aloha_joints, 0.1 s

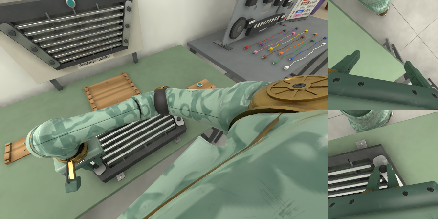R joints 60 6 -75 101 105 -133 143, 364 31 69, 0 0 -100, 17 99 0, 18. L joints 69 82 -75 137 111 -102 106, 313 329 131, 1 0 -100, -33 94 0, 110. Torso joints 366. Base. Head -44 53. Camera 110 -51 545, 44 -42 -80, -69 -72 0
[1.204, 1.428, -1.308, 2.387, 1.932, -1.784, 1.850, 1.00, 1.044, 0.109, -1.304, 1.755, 1.824, -2.318, 2.503, 0.16, 0.366, 0.000, 0.000, 0.000, -0.760, 0.919]

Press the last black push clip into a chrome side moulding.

[1.204, 1.429, -1.308, 2.386, 1.932, -1.783, 1.849, 1.00, 1.029, 0.106, -1.304, 1.747, 1.801, -2.309, 2.490, 0.00, 0.366, 0.000, 0.000, 0.000, -0.759, 0.919]
